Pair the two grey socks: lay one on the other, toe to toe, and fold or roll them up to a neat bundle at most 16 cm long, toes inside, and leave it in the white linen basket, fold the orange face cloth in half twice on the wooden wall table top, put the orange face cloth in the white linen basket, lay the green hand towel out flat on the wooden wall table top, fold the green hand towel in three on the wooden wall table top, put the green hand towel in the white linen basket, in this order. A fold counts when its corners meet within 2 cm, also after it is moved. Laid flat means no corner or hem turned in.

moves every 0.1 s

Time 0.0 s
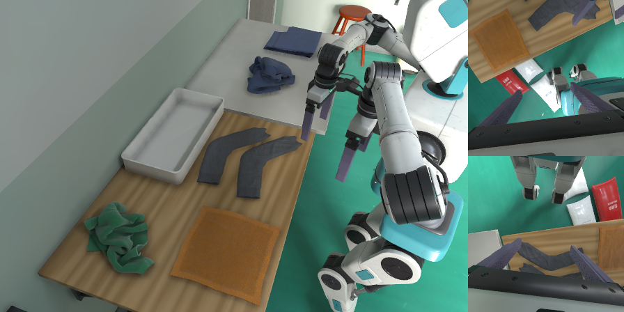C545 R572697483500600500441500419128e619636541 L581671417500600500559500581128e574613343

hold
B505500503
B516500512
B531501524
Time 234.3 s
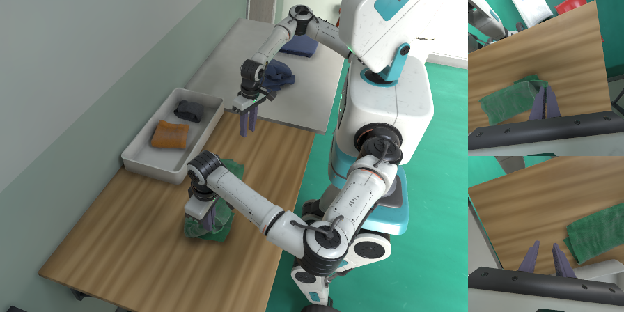C545 R518726507500600501427501432035e561641566 L487714396502599510452510413004e545653343

R490514474499531500500
R490514473499531501500
R490514474500531501500
R490514474500531500500e487503475
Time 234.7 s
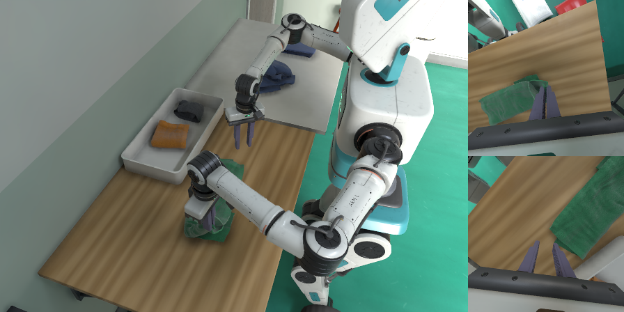C545 R514733496500600500404500473035e554645555 L487714396502599510452510413004e545653343

R491513475500529500500e488504475
R492510480500524501500
R494508486499518501500
R497504492499510501500
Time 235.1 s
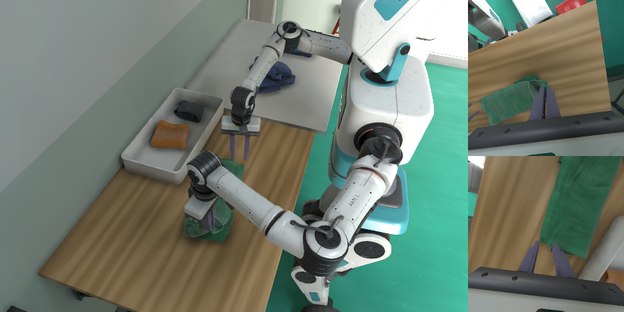C545 R510737487500600500401500510035e550647546 L487714396502599510452510413004e545653343

hold
hold
R500500501
R500502501
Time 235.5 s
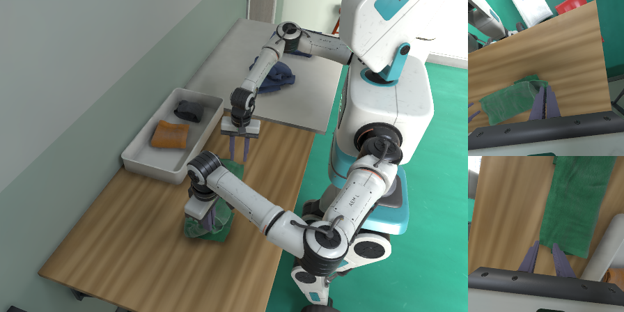C545 R510738486500600500401500513035e550647546 L487714396502599510452510413004e545653343

R499508501501502502500
R498515501501504504500
R498521501501504505500
R499523501501503504500
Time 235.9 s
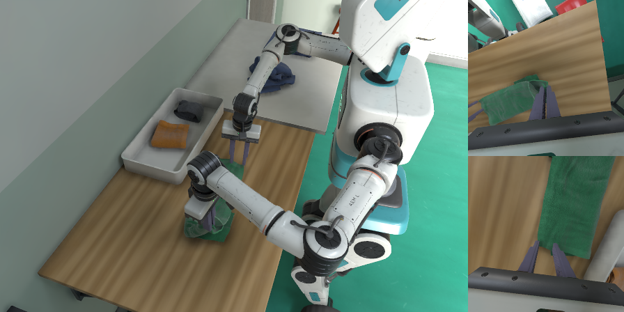C545 R509744487495600501402495518035e550649545 L487714396502599510452510413004e545653343

R500521500500502502500
R500517500500501501495
R499509500
R498504500500500500490
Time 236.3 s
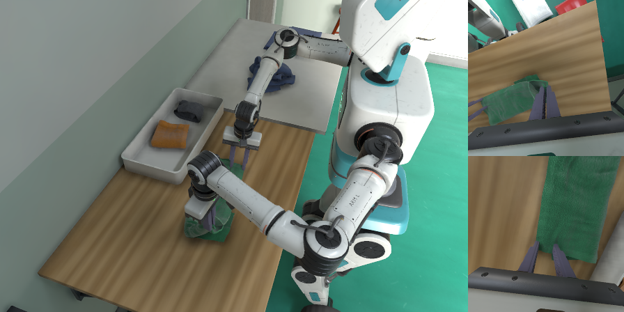C545 R509750487493600502402492519031e549652545 L488714396502599510452510413004e545653343

R497505501500500500500
R498504501500500501494
R497504501500500502500
R497504501501500502490
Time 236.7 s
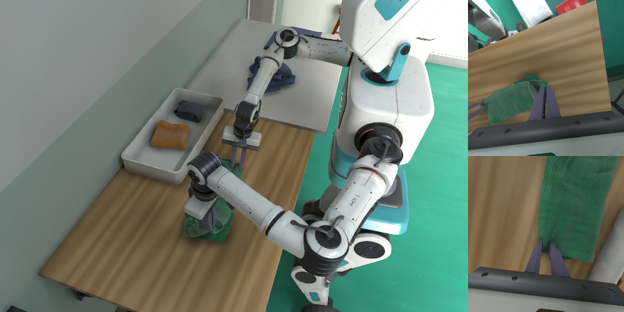C545 R508750487491600502402491520019e549652545 L488714396502599510452510413004e545653343

R495504502501499503490
R496505502501499504495
R495504502501500503495
R495503502
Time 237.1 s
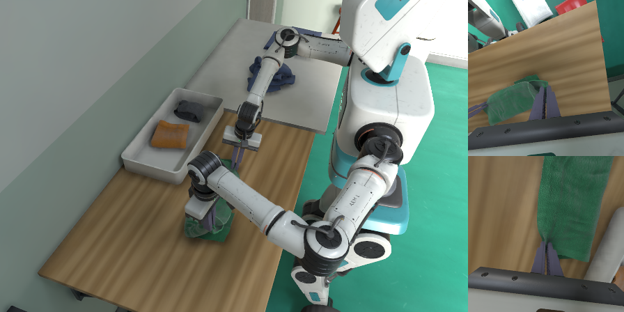C545 R506750487486599503403486519005e549652544 L488714396502599510452510413004e545653343

hold
hold
hold
R508496504499500498500 L506496501498504499500
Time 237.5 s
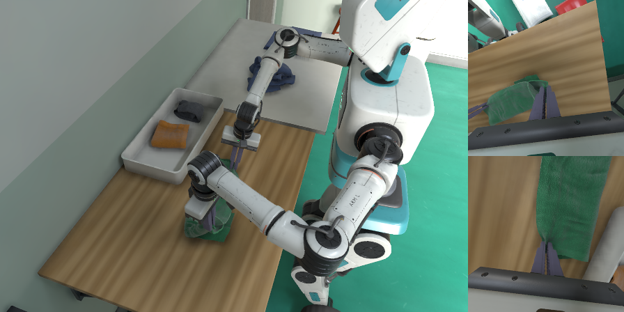C545 R506750487486599503403485519005e549652544 L488714396502599510452510413004e545653343

R519487506498501495500 L514492502498509497500
R530476508497502492500 L523487504497515495500
R537467509497502490500 L530484503497519493500
R540464511497502489500 L532483504498520492500
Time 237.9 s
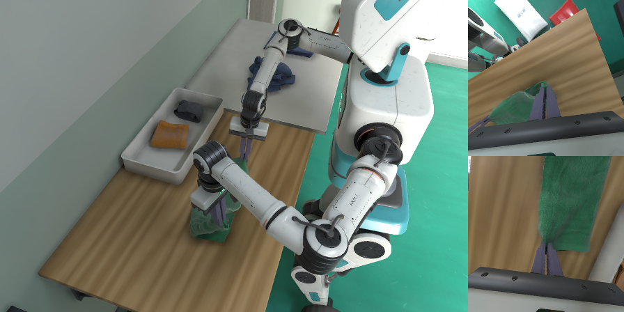C545 R517740490496600499402496522005e553646553 L497709397510599505435510425004e545652343

R542463511497502488490e516479523 L532482505498520491500
R542463511497501487500 L532482505499520491500
R542463510496501487500 L532482504500521491500
R543464510496502488500 L533483504500521490500
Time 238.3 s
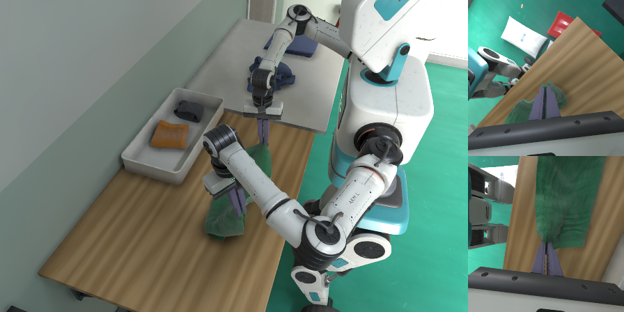C545 R535724495513599494404514524005e561638564 L511701399523597499417519448004e543651344

R543463511497502488500 L533483505500520490500
R542463511497502487500 L532483505501519490500e497491503
R542463510497502487500 L532482504502519489500e499482503
R542463510497502487500 L532482504503519488500e501478502
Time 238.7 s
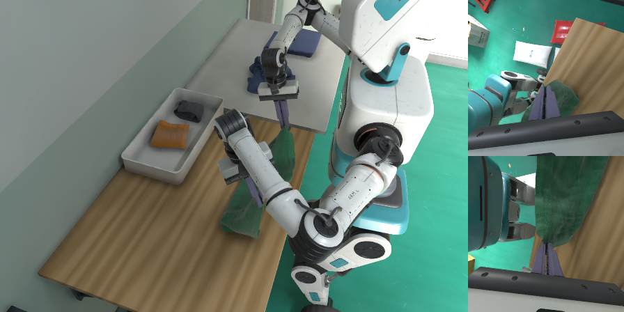C545 R554708500529595489408531526004e570634574 L525693402536593491409533475004e542646346

R543463511497501487500 L532482504504519488500e501478504
R542463511497501487500 L532483504504518488500e501480504
R542463511497502488500 L533483504504518488500e500482505
R542464510497502488500 L532482505505518488500e500483505
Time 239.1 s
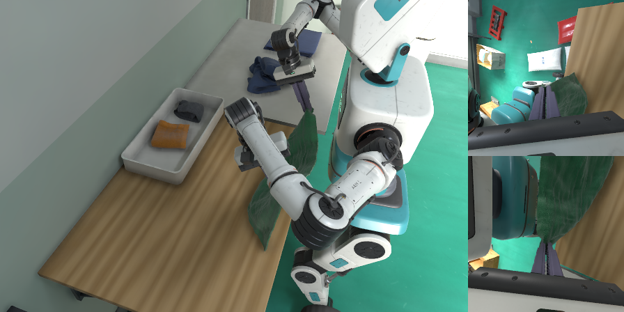C545 R572692506544588484416547526004e581631581 L540686404548586485413549503004e542637348

R540466509498501488500 L530483505506516488500e500486505
R532472508498500489500 L524487503505513490500e500490504
R522479506498500492500 L517491502504509492500e499494503
R512489503 L509495501502505495500
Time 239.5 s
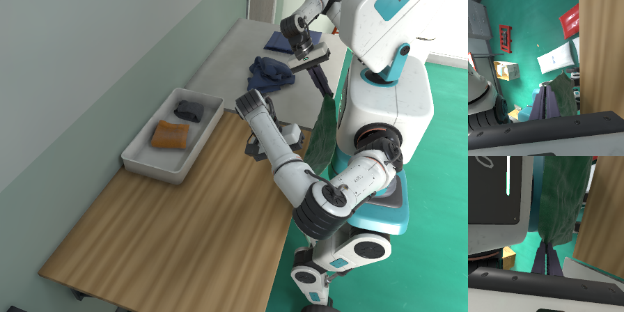C545 R586680509556581480424559526004e589630586 L551680405556580481424560525004e542632350

R504497501500500498500 L503498500
hold
hold
hold
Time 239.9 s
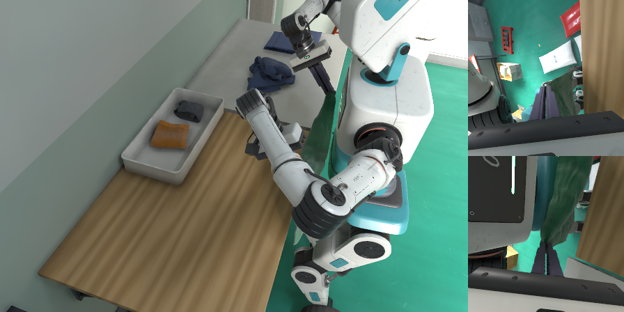C545 R587679510557580480425561526004e589630586 L551679405557579480425561526004e542632350

hold
hold
hold
hold
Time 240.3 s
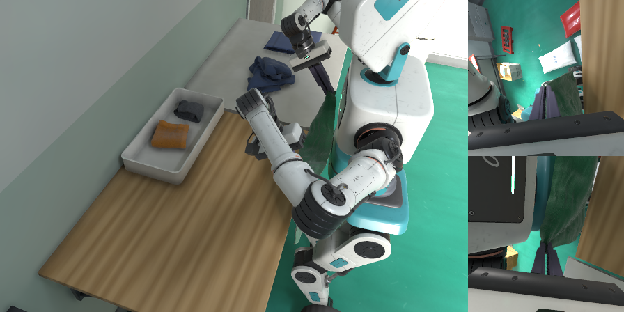C545 R587679510557580480425560526004e589630586 L551679405557580480425561526004e542632350

hold
hold
hold
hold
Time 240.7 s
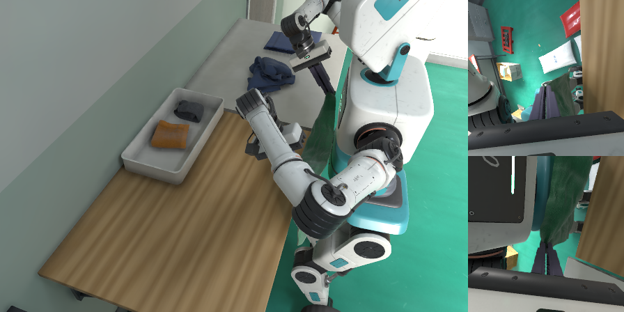C545 R587679510557580480425560526004e589630586 L551679405557580480425561526004e542632350

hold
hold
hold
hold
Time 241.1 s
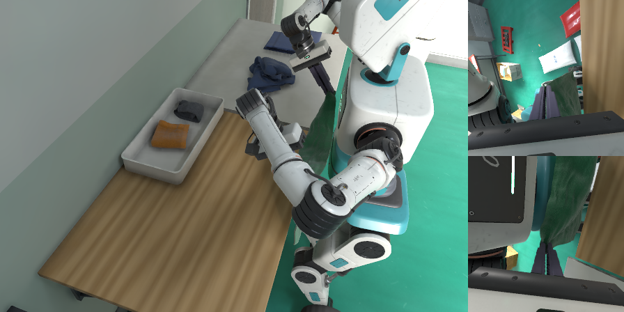C545 R587679510557580480425560526004e589630586 L551679405557580480425561526004e542632350

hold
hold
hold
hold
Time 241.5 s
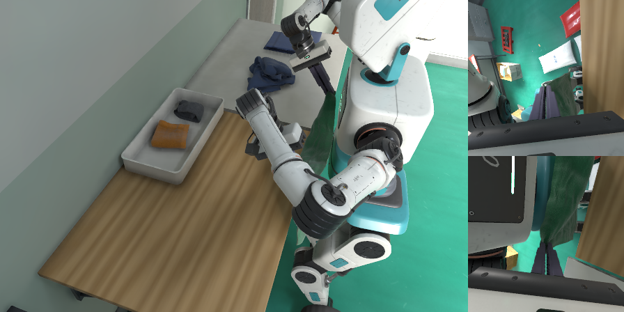C545 R587679510557580480425560526004e589630586 L551679405557580480425561526004e542632350

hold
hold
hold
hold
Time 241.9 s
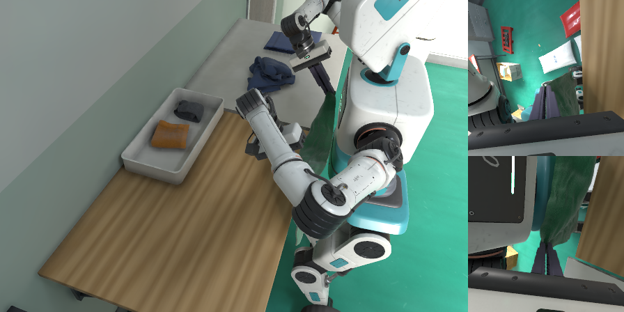C545 R587679510557580480425560526004e589630586 L551679405557580480425561526004e542632350

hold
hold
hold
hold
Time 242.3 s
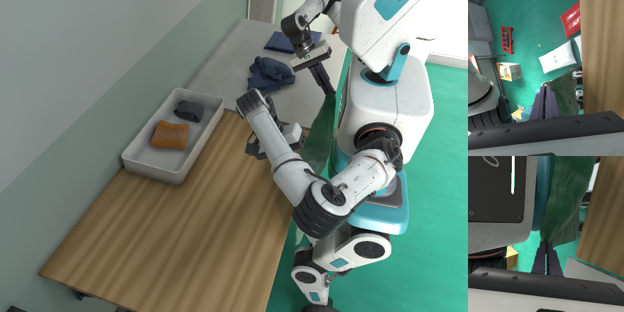C545 R587679510557580480425560526004e589630586 L551679405557580480425561526004e542632350

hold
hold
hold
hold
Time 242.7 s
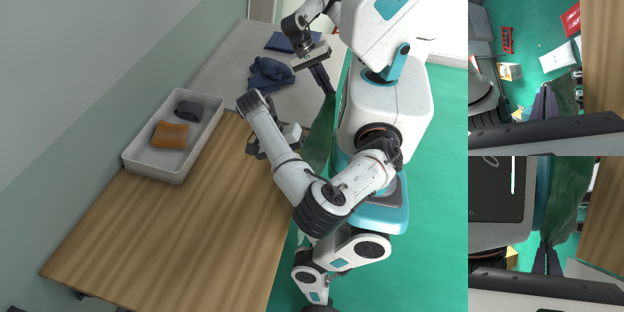C545 R587679510557580480425560526004e589630586 L551679405557580480425561526004e542632350

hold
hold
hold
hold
